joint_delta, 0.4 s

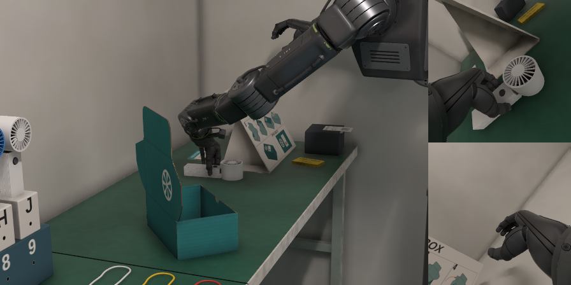R joints 6 48 0 127 23 -42 31, 553 -286 1157, 70 11 -70, 70 8 71, 36, tips 12 15 105, 18 63 105, 3 64 105, -10 64 102, -23 66 92. L joints 48 13 -58 46 81 -53 -64, 576 56 819, 0 0 -100, -26 97 0, 30, tips 14 -19 104, 18 -61 105, 3 -61 105, -11 -61 102, -22 -60 92. Torso joints 829. Base. Camera -531 1601 1369, 56 -79 -24, -82 -58 -1

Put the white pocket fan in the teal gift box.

R500500500500500500500499t500499499i500500500r500500500l499501500 L501508499519496496514485t499468487i500520494m500509497r501505499l500499500 B500500500
